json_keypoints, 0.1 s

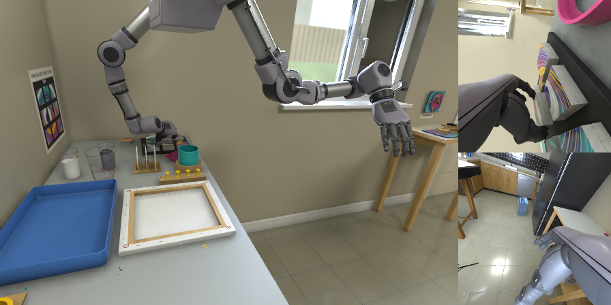R 557 -412 251, 28 -10 -95, -47 -88 -5, 96, tips 15 -12 123, 26 105 124, 5 106 125, -16 106 122, -40 102 103. L 2 405 47, -8 78 -62, -98 -19 -11, 34, tips 15 -13 124, 23 -80 125, 5 -45 63, -12 -43 55, -28 -41 51. Base. Camera -204 -852 474, 39 84 -37, 92 -39 6
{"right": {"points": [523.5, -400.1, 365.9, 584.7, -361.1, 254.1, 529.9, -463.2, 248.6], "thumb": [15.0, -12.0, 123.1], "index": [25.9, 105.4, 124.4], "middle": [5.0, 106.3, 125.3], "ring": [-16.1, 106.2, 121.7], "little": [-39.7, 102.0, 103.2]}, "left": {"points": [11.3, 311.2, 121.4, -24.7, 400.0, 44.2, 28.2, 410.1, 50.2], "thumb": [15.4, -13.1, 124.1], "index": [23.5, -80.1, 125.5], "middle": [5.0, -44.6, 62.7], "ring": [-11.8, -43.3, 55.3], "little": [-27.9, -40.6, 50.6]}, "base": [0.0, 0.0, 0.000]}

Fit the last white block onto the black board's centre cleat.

{"left": {"points": [11.4, 311.3, 112.5, -17.2, 401.4, 36.1, 20.6, 408.7, 40.3], "thumb": [16.5, -26.8, 122.4], "index": [22.5, -65.1, 123.5], "middle": [5.0, -44.6, 62.6], "ring": [-11.7, -43.4, 55.2], "little": [-27.6, -40.7, 50.5]}}
